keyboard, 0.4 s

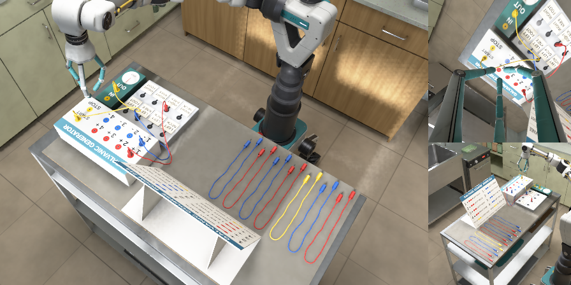R -391 910 794, -9 99 -5, 91 7 -42, 23, tips 0 -18 200, 15 9 199, -16 9 199. Base. Camera 1157, 1 84 55, 100 -1 0

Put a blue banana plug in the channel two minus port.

> d93 f3 s11 i2 q3 l2 x1
